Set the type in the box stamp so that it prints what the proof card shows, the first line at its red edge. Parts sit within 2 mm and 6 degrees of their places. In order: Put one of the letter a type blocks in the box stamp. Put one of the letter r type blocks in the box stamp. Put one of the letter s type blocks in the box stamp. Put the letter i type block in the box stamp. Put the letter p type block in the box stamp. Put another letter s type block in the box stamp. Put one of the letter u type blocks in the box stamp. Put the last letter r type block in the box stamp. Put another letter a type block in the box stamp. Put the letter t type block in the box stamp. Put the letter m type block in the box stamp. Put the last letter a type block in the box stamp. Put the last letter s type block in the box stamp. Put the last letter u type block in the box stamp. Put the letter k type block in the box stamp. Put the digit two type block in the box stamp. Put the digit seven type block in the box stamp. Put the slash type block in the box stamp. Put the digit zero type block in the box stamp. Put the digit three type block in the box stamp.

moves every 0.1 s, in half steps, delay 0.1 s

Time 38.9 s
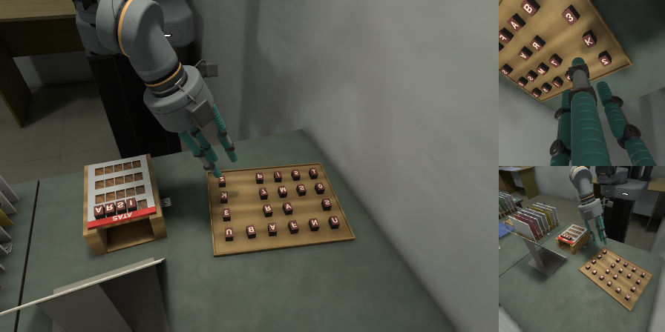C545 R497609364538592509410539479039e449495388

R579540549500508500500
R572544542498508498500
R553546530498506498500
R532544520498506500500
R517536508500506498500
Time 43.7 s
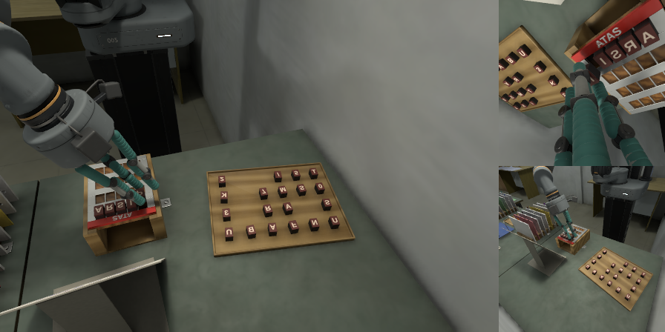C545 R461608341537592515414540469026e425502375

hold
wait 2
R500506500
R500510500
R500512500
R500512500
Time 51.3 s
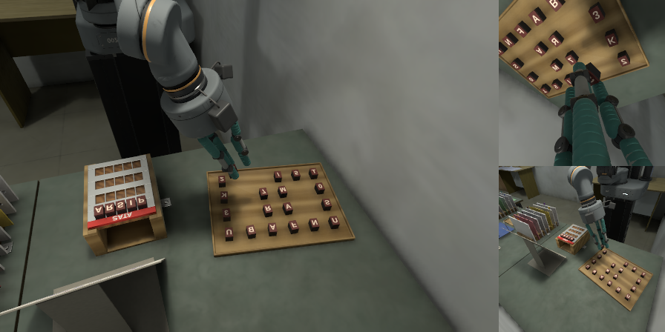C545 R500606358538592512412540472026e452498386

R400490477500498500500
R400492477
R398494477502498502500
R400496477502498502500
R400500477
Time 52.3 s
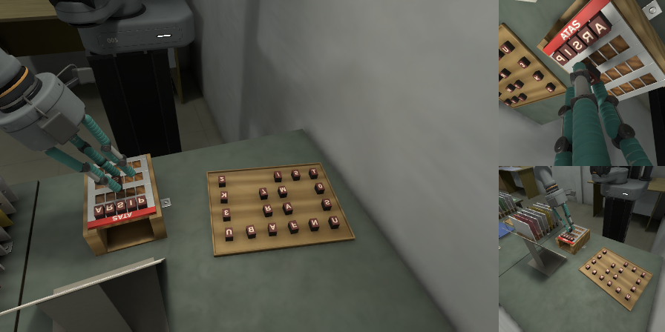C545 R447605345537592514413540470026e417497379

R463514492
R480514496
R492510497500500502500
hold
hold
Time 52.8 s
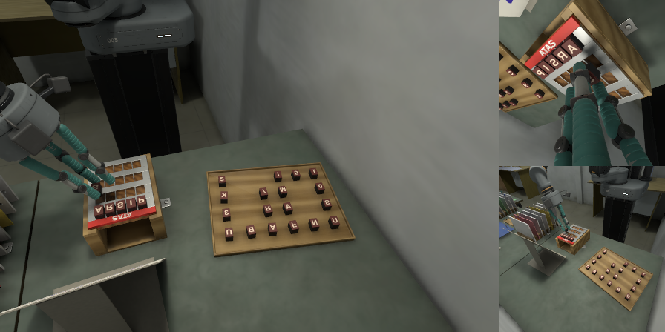C545 R440608343537592515414540469026e411500376

hold
R500502500
R500506500
R500510498
R500512498
R500512498
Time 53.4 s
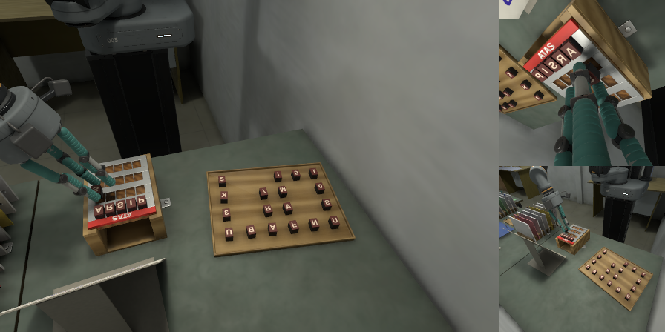C545 R440609343537592514413539469026e411501375

R500512500
R500512500
R500512500
R500510500
R500506500
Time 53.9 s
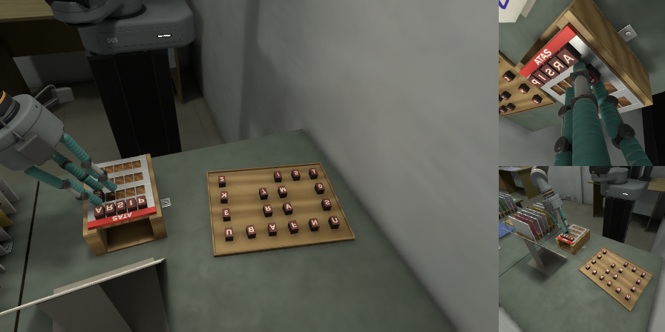C545 R440612342537592515413540469026e411503374

hold
hold
R500502500500500500510
R500502500500500500504
hold
R500500500
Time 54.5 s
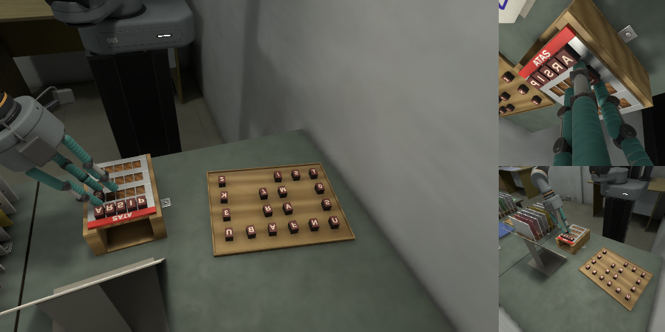C545 R439613343537592514413539469030e411503373

hold
hold
hold
hold
R500486500
R504472498
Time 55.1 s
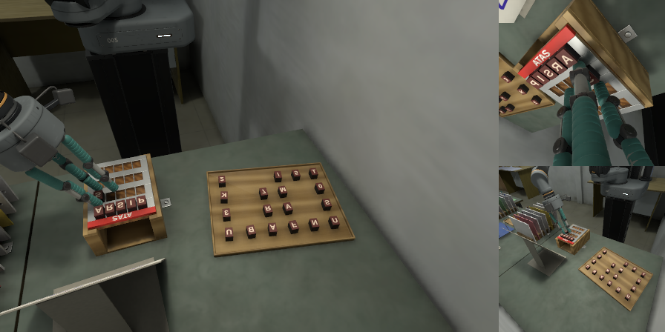C545 R439613343537592514413539469030e411503374

R520460498500502500500
R543458497500504500500
R575466494500506500500
R600480491500506500508
R610494490500506500500
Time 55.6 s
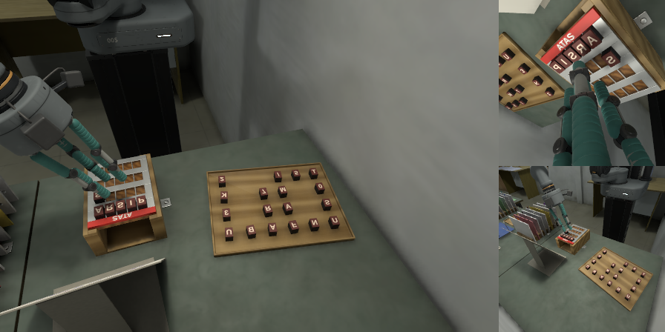C545 R448604342537592513413539472031e417498378

R610504488500506500500
R610514488498508500500
R608520489498508500500
R606530489498508500500
R602540489498508500500
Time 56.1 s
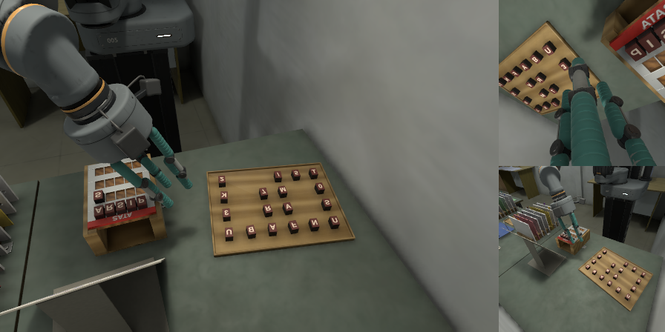C545 R475605340537592511411539477039e436502377

R592552490498508498500
R579560490498508498500
R555562492498508498500
R533558493496506500500
R513542495496506500500
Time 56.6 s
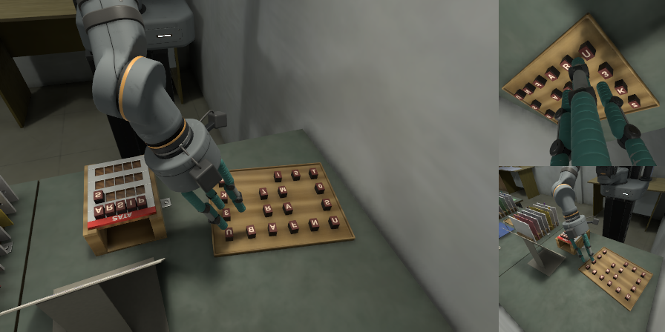C545 R501619338538592508409539483039e452514373

R504526498
R498514498
R498504498500502500500
hold
hold
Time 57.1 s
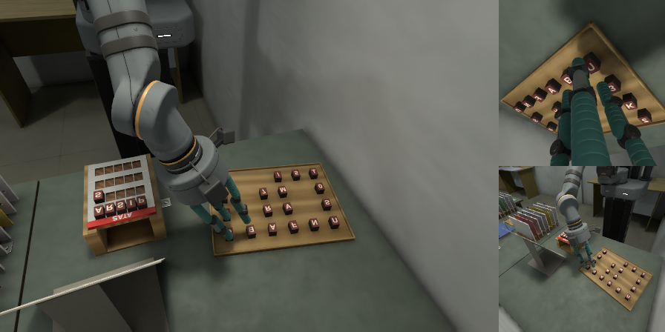C545 R502626337538592506409539486039e454518371

R500514496500502498500
R501526494502504498500
R499526494
R500516496
R500508500
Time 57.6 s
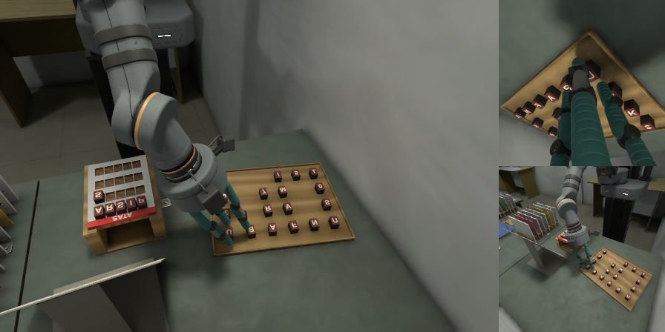C545 R503630336539592507409539488039e454521370

hold
hold
R500500500500500500486
hold
hold
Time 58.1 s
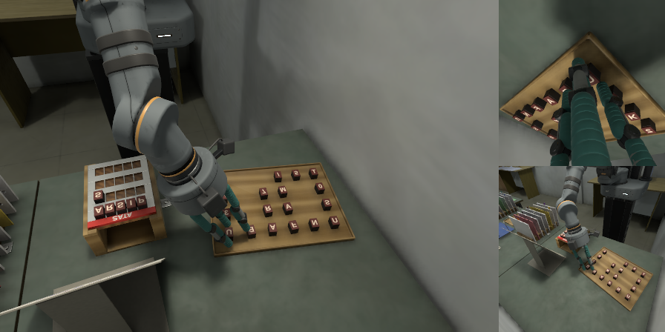C545 R503631336539592506409539488038e455522370

hold
hold
hold
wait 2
R500488500500500500495
R498472500
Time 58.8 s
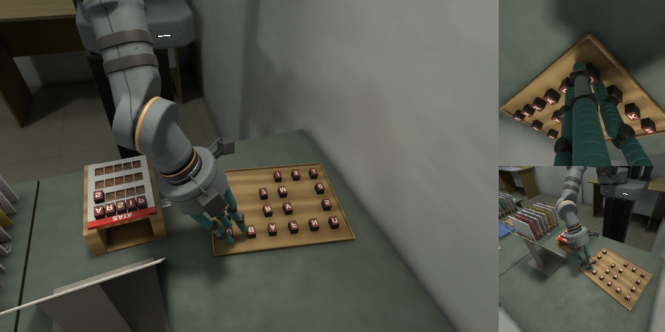C545 R503631336539592506409539488027e455522370

R494452501500498500500
R486440502500496500500
R463430506502494500505
R441428510502492500500
R420434512502490500500
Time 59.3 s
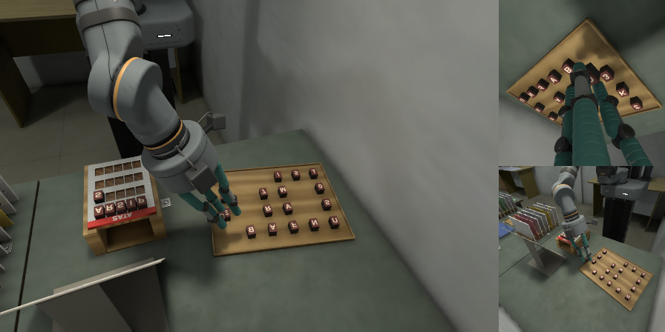C545 R499618337539592507409539486026e450512373

R410446516502490500500
R402462516502490502500
R400472515502490502500
R396480517502490500500
R394488517502490500500
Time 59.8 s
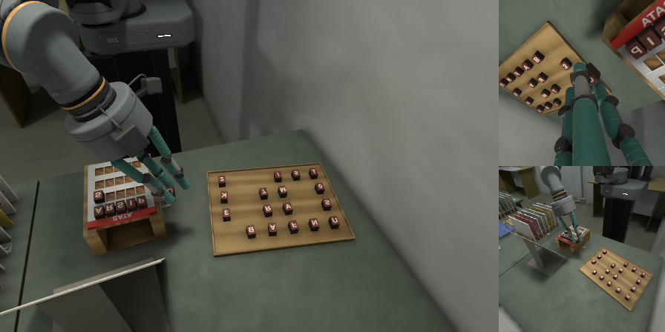C545 R472604340538592510411539477026e434500378

R396496515502490500500
R404504514502490500500
R420514514500490502500
R439518509500492502500
R463520506502494500500
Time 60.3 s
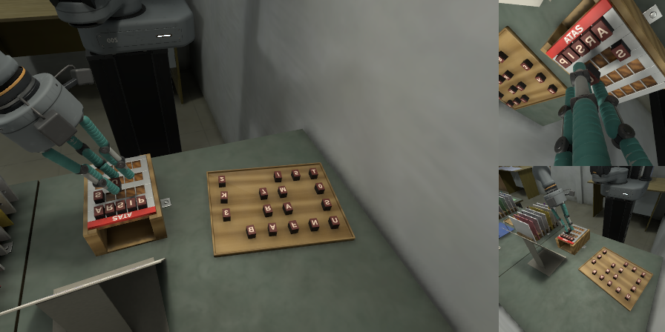C545 R448605344537592513413539469026e417498378

R481518504502496500500
R494512501
hold
hold
R500500500
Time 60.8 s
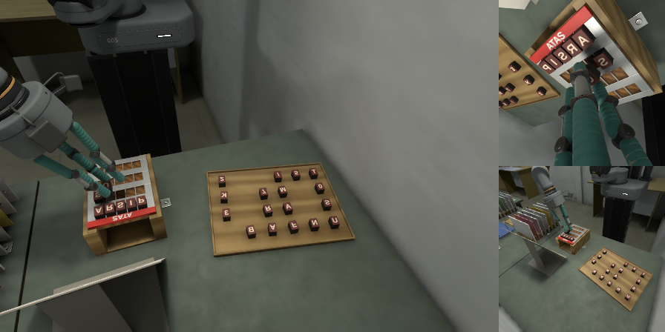C545 R444608344537592515414539468026e414500376

R500506500
R500510500500498500500
R500512500
R500512500
R500512500
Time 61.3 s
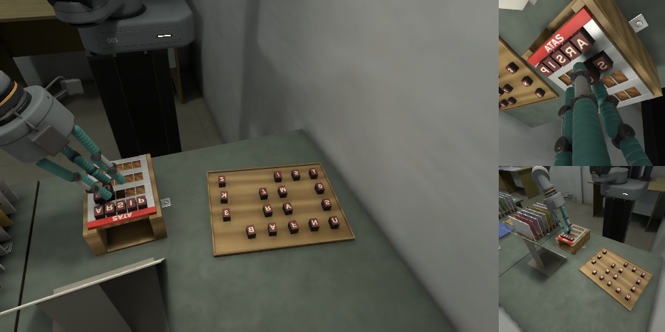C545 R444609344536592515414539467026e414501376

R500510500
R500510500
R500512500
R500510500
hold
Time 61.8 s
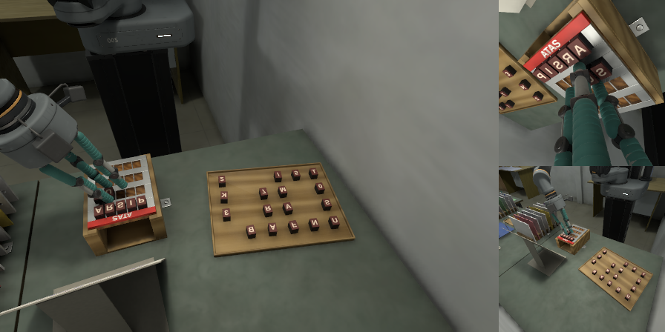C545 R444612344536592515414539467026e414502374

R500502500
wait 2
R500502500500500500510
R500502500500500500504
hold
R500500500
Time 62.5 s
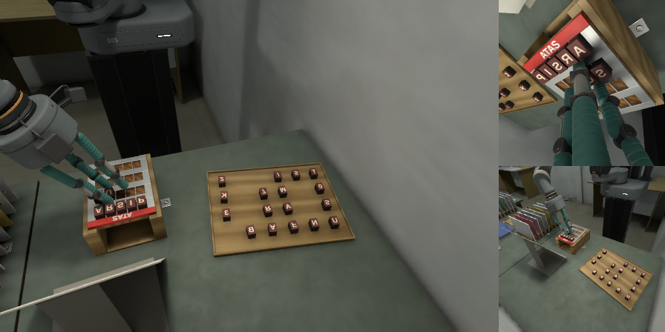C545 R444613345536592515414539467033e414502374

hold
hold
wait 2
R500486500
R504474500
R524468503
